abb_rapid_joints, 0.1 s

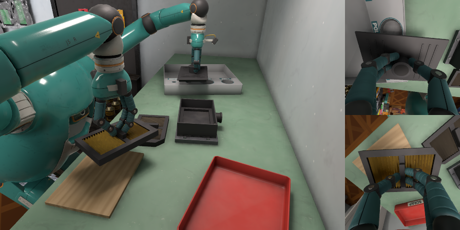R joints 153 88 -83 124 125 -99 15, 379 -211 113, 0 -1 -100, 55 84 -1, 6, tips 0 -12 145, 12 12 146, -12 11 146. L joints 149 85 -92 91 -67 103 -46, 527 310 120, 1 0 -100, 9 -100 0, 23, tips 0 20 145, 12 -15 146, -12 -25 147. Torso joints 283. Base. Camera 587 -649 402, -14 87 -47, 99 17 1
T_ROB_R: MoveAbsJ [153.4,87.9,-83.1,124.4,125.4,-99.5,14.6], vmax, fine, tool0;
T_ROB_R: g_MoveTo 6.1;
T_ROB_R: Set_thumb [0.0,-11.7,145.0];
T_ROB_R: Set_index [11.5,11.6,146.0];
T_ROB_R: Set_middle [-11.5,11.4,146.4];
T_ROB_L: MoveAbsJ [148.9,84.9,-91.9,91.1,-67.0,103.1,-46.4], vmax, fine, tool0;
T_ROB_L: g_MoveTo 23.5;
T_ROB_L: Set_thumb [0.0,20.4,144.9];
T_ROB_L: Set_index [11.5,-14.8,145.6];
T_ROB_L: Set_middle [-11.5,-25.5,146.5];
Set_torso [283.2];
Set_base [0.0,0.0,0.0];

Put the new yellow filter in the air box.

T_ROB_R: MoveAbsJ [153.7,81.0,-85.0,119.7,124.1,-96.9,36.8], vmax, fine, tool0;
T_ROB_R: g_MoveTo 0.0;
T_ROB_R: Set_thumb [0.0,10.8,132.8];
T_ROB_R: Set_index [11.5,-5.3,138.7];
T_ROB_R: Set_middle [-11.5,-7.2,137.8];
T_ROB_L: MoveAbsJ [148.9,84.9,-91.9,91.1,-67.0,103.2,-46.3], vmax, fine, tool0;
T_ROB_L: g_MoveTo 8.3;
T_ROB_L: Set_thumb [0.0,5.4,138.9];
T_ROB_L: Set_index [11.5,-15.5,145.7];
T_ROB_L: Set_middle [-11.5,-0.9,136.8];
